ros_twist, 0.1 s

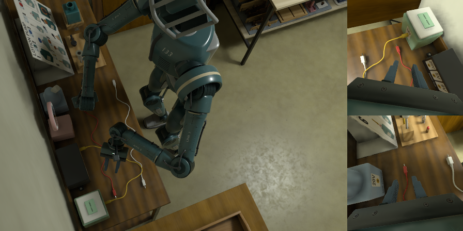R 452 -88 72, -3 -58 -81, -100 3 1, 36. L 450 306 108, 35 47 -81, 83 -56 3, 36. Base. Camera 517 733 1811, -23 -31 -92, -92 38 10

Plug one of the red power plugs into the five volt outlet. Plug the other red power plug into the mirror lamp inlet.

right_twist: {linear: {x: 0.000, y: 0.000, z: 0.000}, angular: {x: 0.00, y: 0.00, z: 0.00}}
right_gripper: {position: 0.036}
left_twist: {linear: {x: 0.021, y: 0.091, z: -0.047}, angular: {x: -0.04, y: -0.01, z: 0.74}}
left_gripper: {position: 0.036}
cmd_vel: {linear: {x: 0.000, y: 0.000}, angular: {z: 0.00}}
